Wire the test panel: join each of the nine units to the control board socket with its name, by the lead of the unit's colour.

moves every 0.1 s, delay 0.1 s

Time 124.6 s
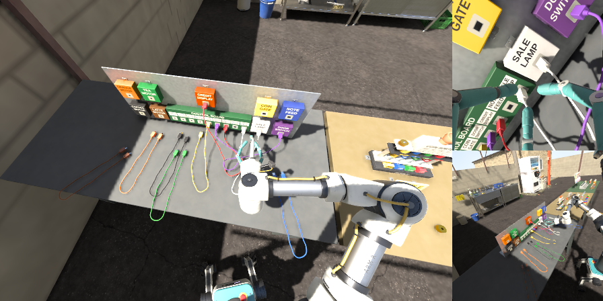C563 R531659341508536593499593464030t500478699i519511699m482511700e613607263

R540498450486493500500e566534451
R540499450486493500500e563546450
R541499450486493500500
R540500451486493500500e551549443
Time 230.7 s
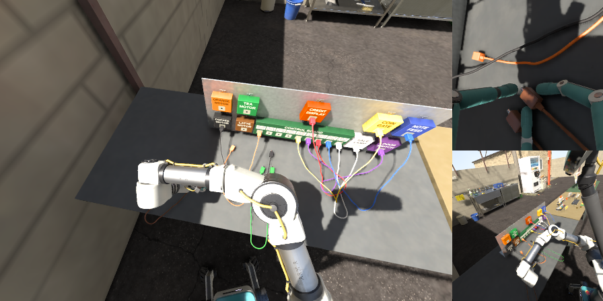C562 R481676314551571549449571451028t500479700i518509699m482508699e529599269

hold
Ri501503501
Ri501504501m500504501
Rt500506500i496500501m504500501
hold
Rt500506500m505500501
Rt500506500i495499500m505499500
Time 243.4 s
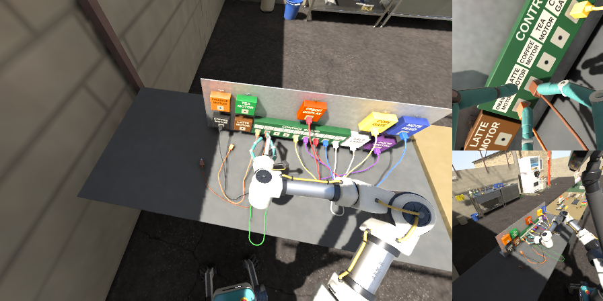C562 R543656347524534591489594468030t500478699i519510699m482510700e611611265

R457493494482509506500e453481522
R456496496482509506500
R457497496482509507500
R456499497482509507500
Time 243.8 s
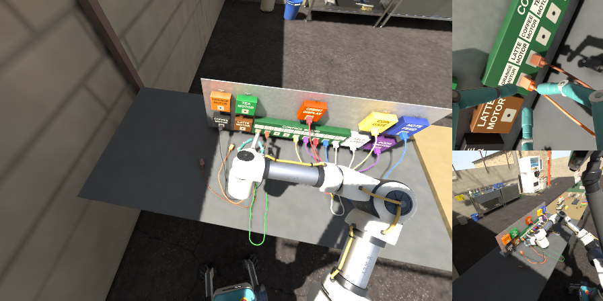C562 R529656344530554579478584451030t500478699i519510700m482510700e594605271

R458503497482509507500
R460508498483509506500
R469520499488506504500
R479531500
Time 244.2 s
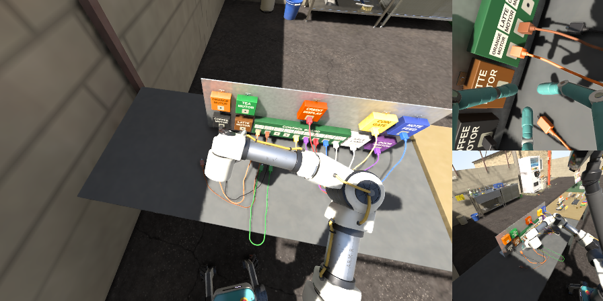C563 R517659343533570563467571438030t500478699i519510700m482510700e580606277

R490537500
R496535501e497516507
R495527502
R491518505
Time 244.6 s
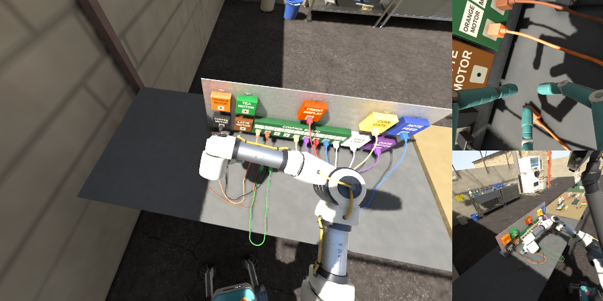C563 R514671343533571562467570437030t500478699i519510700m482510700e577611279

R484509508
R479504511
R479500511
R482499508
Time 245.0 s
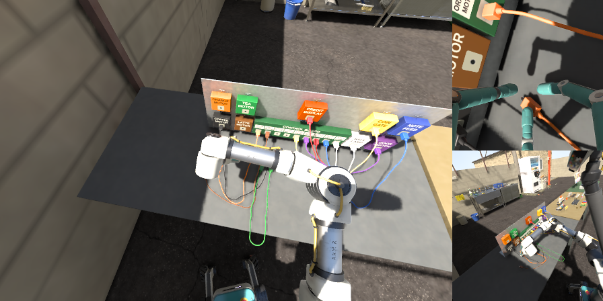C563 R508674346533571562467570437030t500478699i519510700m482510700e571613281

R489498505
hold
R498499500
hold
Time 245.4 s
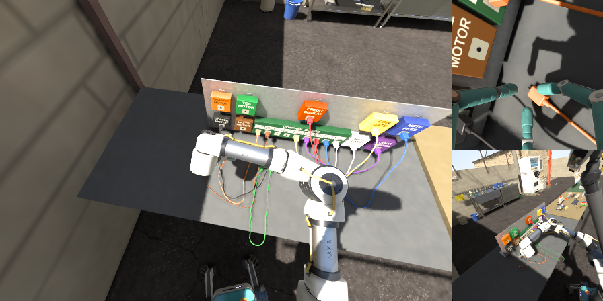C563 R506674348533571562467570437030t500478699i519510699m482510700e568613281

hold
hold
R501504499500498500500
R503509499501497500500
R504513499501497500500
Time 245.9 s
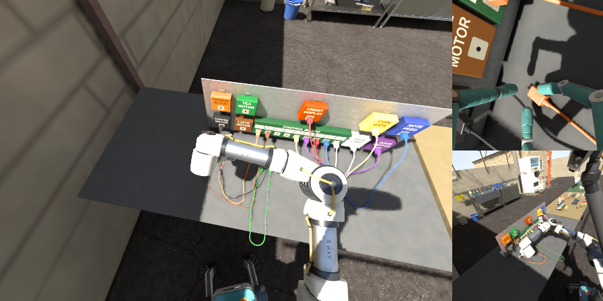C563 R506675348532571562467570437030t500478699i519510699m482510700e569614282

R502512500
R500507499500499500500
R499503499
hold
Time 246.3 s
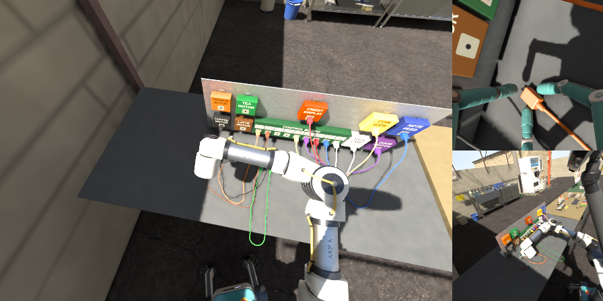C563 R507679348531571564468571437029t500478699i519509699m482509699e571615282

Ri499502500m499502500
Ri499503500m499503500
hold
Rt500504501i496500501m504500501
Rt500504500
Rt500505500i496500501m504499501
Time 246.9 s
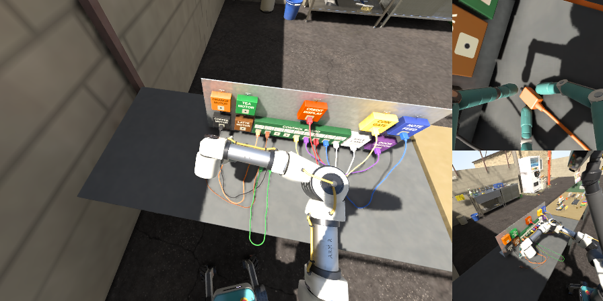C562 R506679348531571564469571437025t500481700i517508699m483508699e571616282

Rt500506500i495499500m505499500
Rt500505500i495499500m505498500
Rt500505500i499501500m501501500
Rt500506500
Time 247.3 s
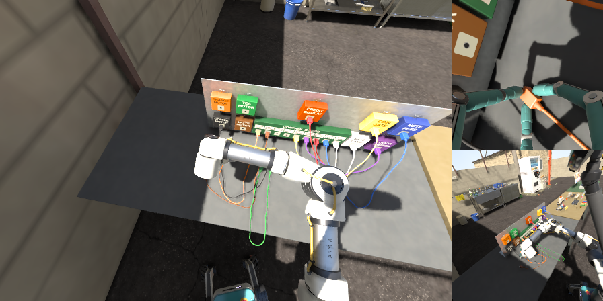C562 R506679348531571564469571437016t500487700i514506700m486506700e571615282

hold
Rt500501499i496500499m504500499
Rt500507497i488495496m512495496
Rt500508497i487494496m513494496
Rt500509497i487494496m514494496
Rt500509497i486494495m515494495
Rt500510496i484493494m516493494
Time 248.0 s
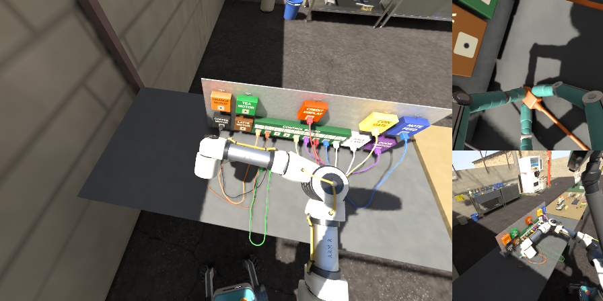C562 R507679348531571564469571437011t500492699i513505699m487505700e571615282

Rt500511496i483492494m517492493
Rt500511496i482492493m519491493
R501495498t500512496i480491492m520491492
R505489495t500513495i479490491m521490491
R512479491500499500500t500514495i478490491m522489491
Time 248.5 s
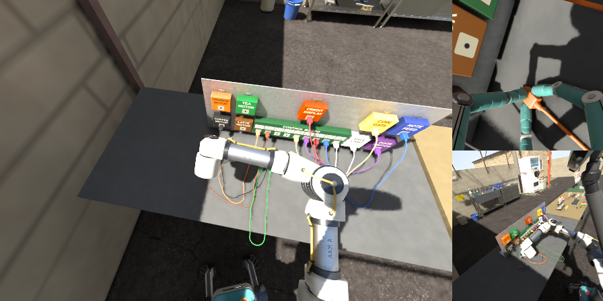C563 R507678348531571563469571436009t500494698i513505699m487505700e571615281

R520468486501498499500t500513495i476489490m524488490
R519456486502496499500
R510445491503493499500e521476486
R494438498504491499500
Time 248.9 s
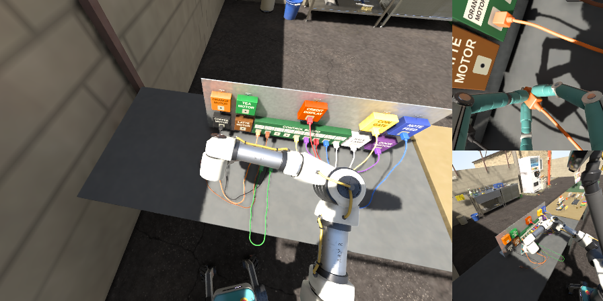C563 R513666344528569566472572437009t500495697i513505699m488505700e579609278

R478438505504490498500
R466441509505489498500
R461445513505489498500
R461447513505489498500
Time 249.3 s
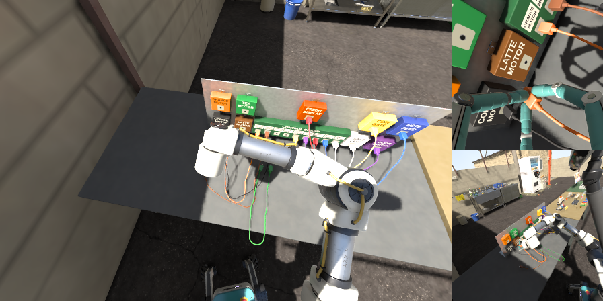C563 R503646348521566572481575437009t500495697i513505699m488505700e575601276

R464450513505490499500
R471460516504491499500
R481471522
R491483525
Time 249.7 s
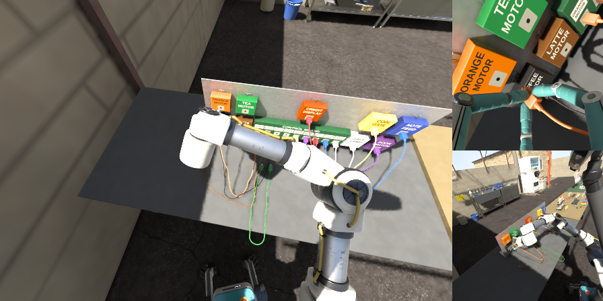C562 R493632354515562577488578439009t500495697i513505699m488505700e568597275

R498491524
R501496518
hold
R500499503501499500500
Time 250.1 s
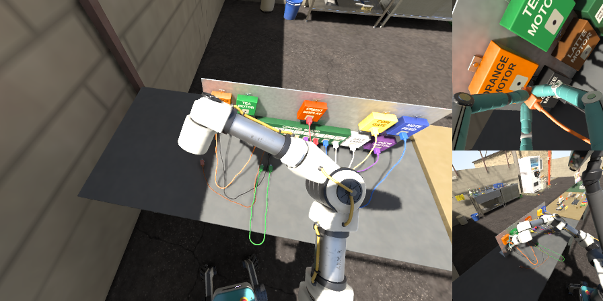C563 R493630361514562577489578439009t500495697i513505699m488505700e566598275

hold
hold
R499499498
hold
hold
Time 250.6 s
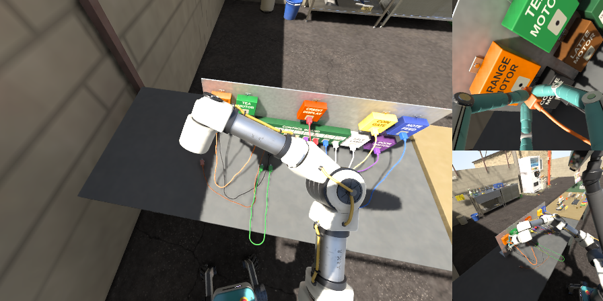C563 R493630361513562578489579439009t500495697i513505699m488505700e566598275

hold
R499498498
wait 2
R500501499501499500500
R501503501502499500500
R502503503502499500500
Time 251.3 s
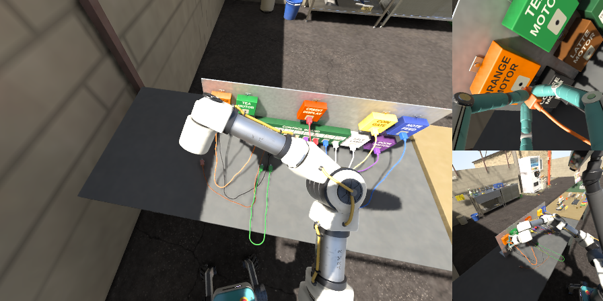C563 R493630361513561578490579440008t500495697i513505699m488505700e567598275

R501501505
R500499505
R500499505e499501502
R501499504
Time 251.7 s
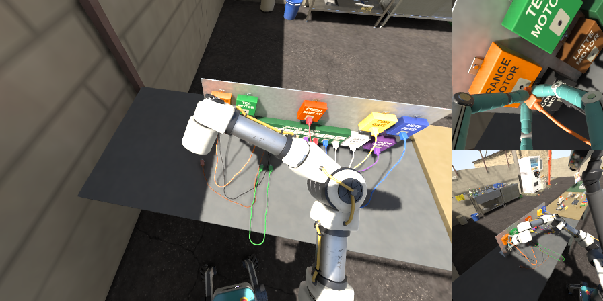C563 R493631364513560579490580441008t500495697i513505699m488505700e567599276

R501498503
R501499503
R501500505
Rt500512495i475487489m525487489
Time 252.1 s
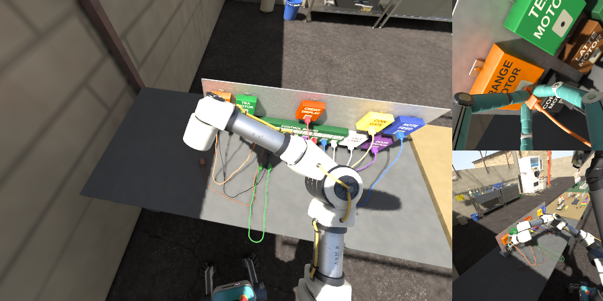C562 R493633367512560579490580441008t500496697i513506699m488506700e567600278

hold
hold
R502499504501500500500
R502500506
R503500507
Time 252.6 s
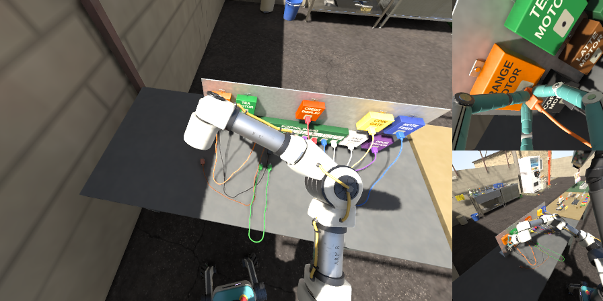C562 R493633367512560579490580441008t500497697i513506699m488506700e567601278

R503500508
hold
Rt500509497i476486489m525487489
hold
